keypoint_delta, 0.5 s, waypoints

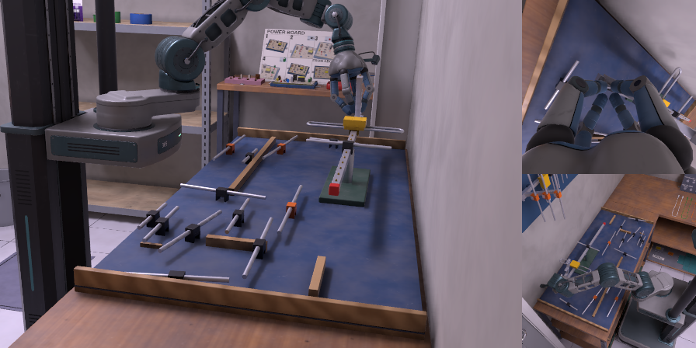R 274 298 1632, 19 91 -37, -44 -26 -86, 12, tips 0 -16 158, 17 0 158, 0 14 157, -17 0 158. Base. Camera 445, 1 29 96, 100 -3 0

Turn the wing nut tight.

R502498495503493484498507516t500505498i498500499m500502501r501500499 B500500500
